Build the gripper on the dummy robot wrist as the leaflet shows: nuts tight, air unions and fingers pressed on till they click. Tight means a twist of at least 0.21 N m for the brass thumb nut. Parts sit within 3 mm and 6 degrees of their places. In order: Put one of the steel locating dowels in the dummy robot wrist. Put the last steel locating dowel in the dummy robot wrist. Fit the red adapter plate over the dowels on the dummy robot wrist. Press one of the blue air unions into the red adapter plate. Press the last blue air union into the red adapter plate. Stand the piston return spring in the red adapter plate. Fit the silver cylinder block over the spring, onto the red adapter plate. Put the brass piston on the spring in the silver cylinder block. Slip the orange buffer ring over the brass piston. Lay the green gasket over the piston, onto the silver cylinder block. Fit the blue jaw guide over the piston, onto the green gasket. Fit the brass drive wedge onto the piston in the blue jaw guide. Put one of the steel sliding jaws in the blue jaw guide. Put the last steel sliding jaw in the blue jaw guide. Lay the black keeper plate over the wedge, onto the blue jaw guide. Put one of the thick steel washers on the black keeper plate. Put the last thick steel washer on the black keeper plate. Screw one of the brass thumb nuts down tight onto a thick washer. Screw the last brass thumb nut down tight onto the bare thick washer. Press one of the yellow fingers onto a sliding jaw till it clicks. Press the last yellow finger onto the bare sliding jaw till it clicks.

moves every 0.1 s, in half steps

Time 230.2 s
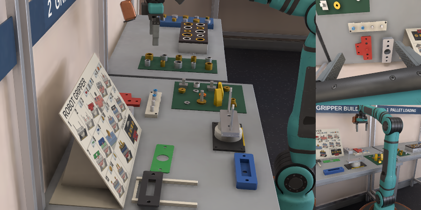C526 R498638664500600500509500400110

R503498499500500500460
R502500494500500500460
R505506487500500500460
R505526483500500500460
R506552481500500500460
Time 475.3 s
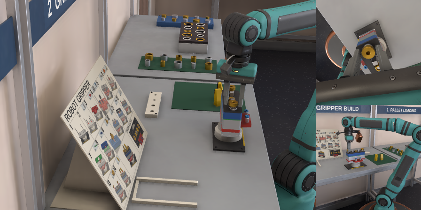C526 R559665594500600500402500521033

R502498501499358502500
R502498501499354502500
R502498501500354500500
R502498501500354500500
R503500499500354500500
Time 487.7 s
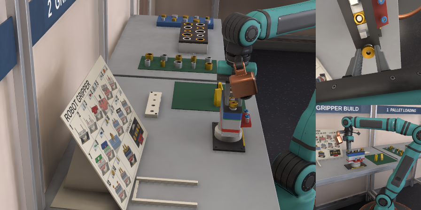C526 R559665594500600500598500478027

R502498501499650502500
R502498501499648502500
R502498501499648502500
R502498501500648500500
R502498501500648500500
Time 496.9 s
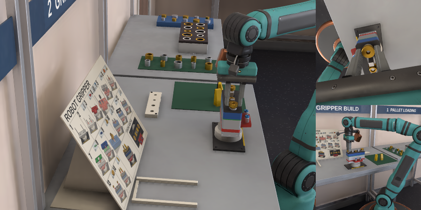C526 R559665594500600500401500516027

R502498501500640500500
R502498501500602500500
R502496501500560500500
hold
hold
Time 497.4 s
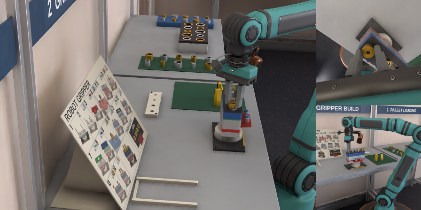C526 R559665594500600500424500565027

hold
hold
R502496501500500500510
R502496501500500500506
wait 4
R503500499500474500500
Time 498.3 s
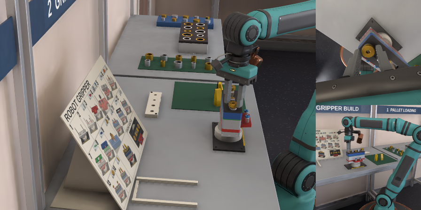C526 R559665594500600500425500566033

R501500498500432500500
R503500499500388500500
R502498501500364500500
R502498501500354500500
R502498501500352500500
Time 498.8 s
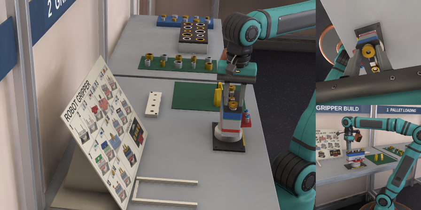C526 R559665594500600500400500504033

R502498501500352500500
R502498501500350500500
R502498501500350500500
R503498499499350502500
R503498499499352502500
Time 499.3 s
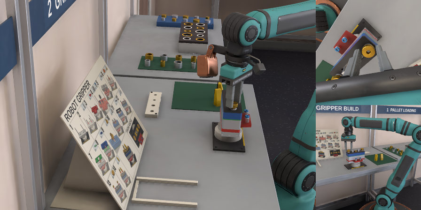C526 R559665594500600500445501416033

R502498501499352502500
R502498501500352500500
R502500501500352500500
R502500501500352500500
R502498501500350500500
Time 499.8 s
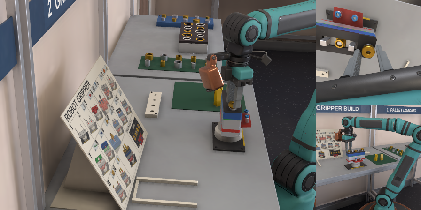C526 R559665593500600500543500410033

R502498501500350500500
R502498501500350500500
R502498501500352500500
R502498501500352500500
R500498500501352498500
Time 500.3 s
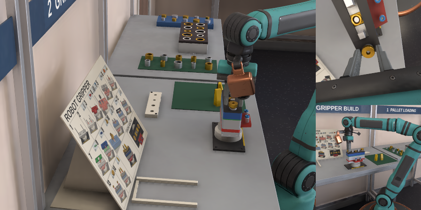C526 R559665594499600500598501480033

R500498500501352498500
R501498498501352498500
R503498499500350500500
R503498499500350500500
R502498501500350500500
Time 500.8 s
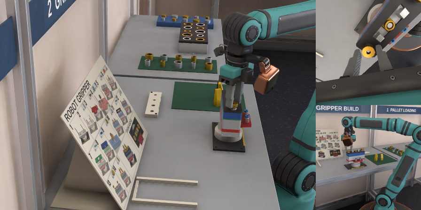C526 R559665593500600500559500580033

R502498501500352500500
R502498501500352500500
R502500501500376500500
R502500501502420501500
R502500501502462501500
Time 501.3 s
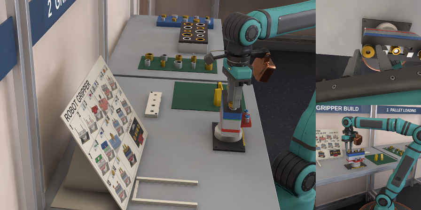C526 R559665594500600499472500596033

R503498499
hold
hold
R502498501500500500467
hold
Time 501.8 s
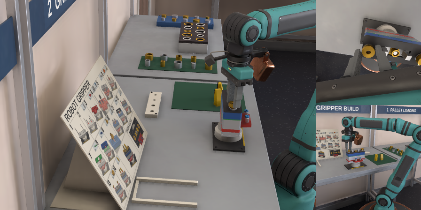C526 R559665594500600500467500594027

hold
hold
R502498501500508500500
R502498501500546500500
R502498501500592500500
R502498501500628500500
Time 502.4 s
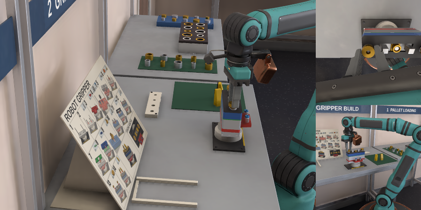C526 R559665593500600500495500600027

R502498501500644500500
R502498501500648500500
R502498501500650500500
R502498501500650500500
R502498501500650500500
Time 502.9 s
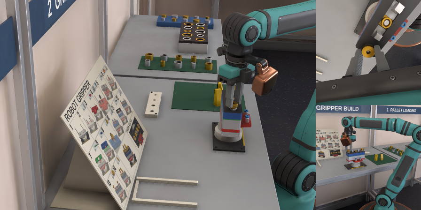C526 R559665593500600500582500557027

R502498501500650500500
R502498501499650502500
R502498501499650502500
R502498501499650502500
R502498501499650502500
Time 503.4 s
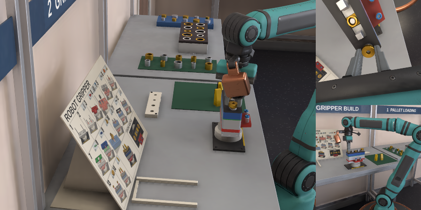C526 R559665593500600500595500467027

R502498501500650500500
R502498501500650500500
R502498501500650500500
R502498501500652500500
R502498501500646500500
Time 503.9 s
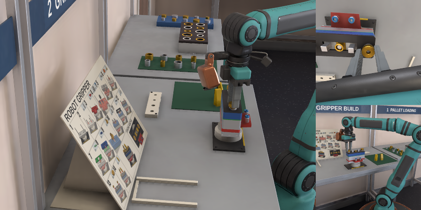C526 R559665593500600500510500400027

R502496501500626500500
R502496501500600500500
R502496501500580500500
R502496501500570500500
R502496501500568500500
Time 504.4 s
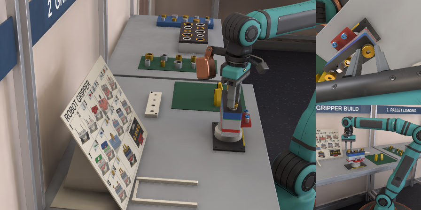C526 R559665594500600500446500416027

R502496501500566500500
R502496501500566500500
R502496501500564500500
R503496499500554500500
R503496499500540500500
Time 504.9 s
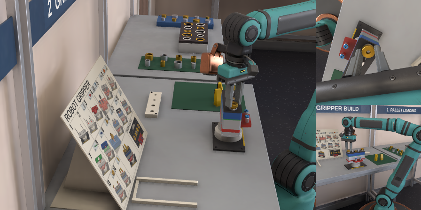C526 R559665594500600500416500445027

R503496499500530500500
R502496501500524500500
R502496501500524500500
R502496501500524500500
R502498501500498500500
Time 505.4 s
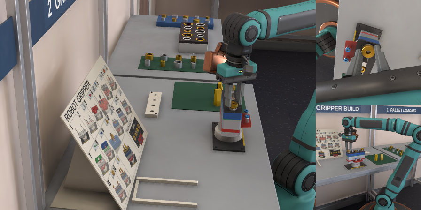C526 R559665594500600500409500459027

hold
hold
hold
hold
R502498501500518500500
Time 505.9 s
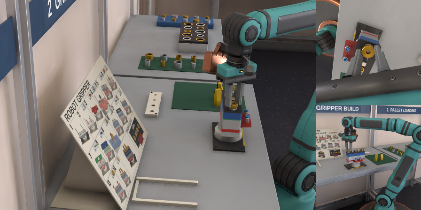C526 R559665594500600500411500455027

R502498501500536500500
R502498501500540500500
hold
hold
hold
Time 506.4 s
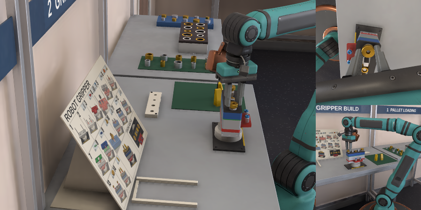C526 R559665594500600500404500471027

hold
R503498499500502500510
R503498499500502500506
hold
hold
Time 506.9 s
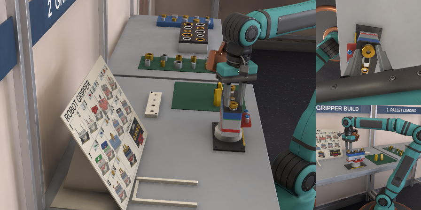C526 R559665593500600500404500472033

hold
hold
R502486501500498500500
R502474505500496500500
R503462529500486500500
R503456560500476500503
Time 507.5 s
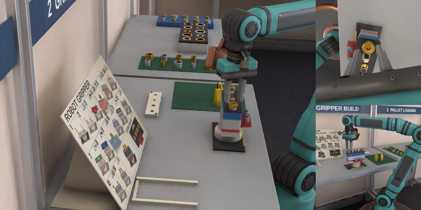C526 R559661595501600500405500468033

R504462599500466500500
R504472625500458500500
R505486639502456501500
R504496640502454501500
R505502639502456501500
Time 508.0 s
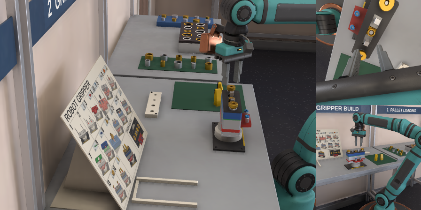C526 R560657620501600499418500443036

R502506635502458501500
R503510632502458501500
R502512631504460502500
R502516629504460502500
R502518629504460502500
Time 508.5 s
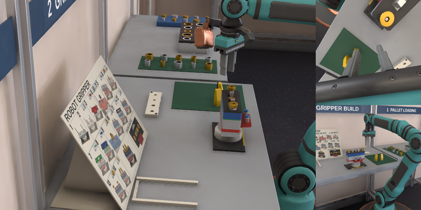C526 R560659645500600499437499422036

R502522629502458501500
R503530632502458501500
R503538633502456501500
R502550635504454502500
R502560631504454502500
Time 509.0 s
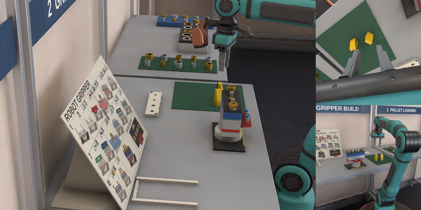C526 R560666671500600499463499407036

R503576607504458500500
R504586580503466499500
R502580546503476499500
R503562523
R501536507
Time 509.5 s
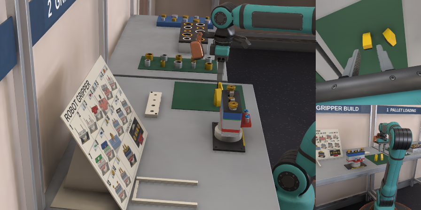C526 R561680684500600499481500402036

hold
hold
R502500501
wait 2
R504508500500502500500
R508518501
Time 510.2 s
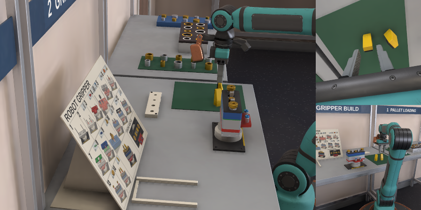C526 R561683684500600500481500402036

R508532501
R506540500499502502500
R504544502
R502546501
R502542501
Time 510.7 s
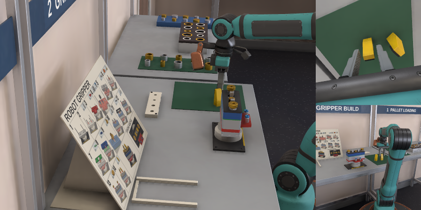C526 R562691684500600500480500402036

R502534501
hold
R502510501
hold
hold
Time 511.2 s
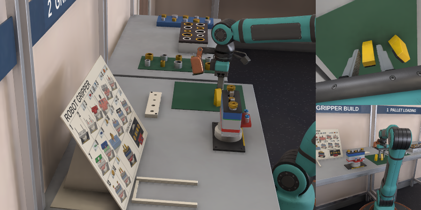C526 R562695684500600500480500402036

hold
R502498501500500500464
hold
hold
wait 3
R502488501500498500500
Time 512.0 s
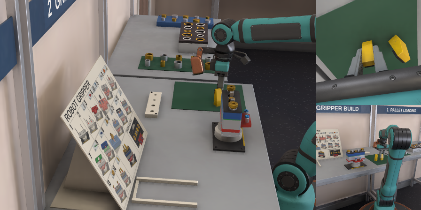C526 R562695684500600500480500402021

R503476499500496500500
R502456496500486500500
R502442494500474500500
R501426487500462500500
R502418479500454500500
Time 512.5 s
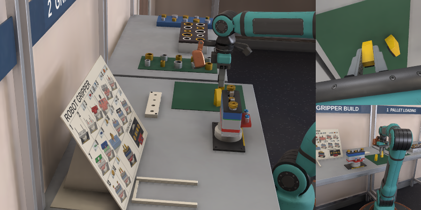C526 R562686683500600500495500400021

R501414466500452500500
R501416457500450500500
R502422449498450499500
R501426442498448499500
R501432435498448499500
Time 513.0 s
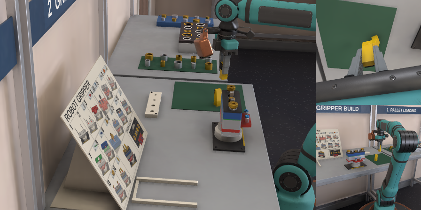C526 R562670674500600500529500404021

R502438429498448499500
R501442425497450501500
R501448420497450501500
R500454418497450501500
R501460416498448499500
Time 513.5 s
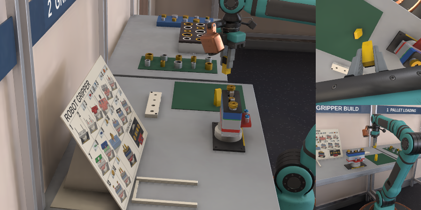C526 R562659658500600500560500420021

R501466414498448499500
R500470411498448499500
R501474409498450499500
R500480407498450499500
R501486405497450501500
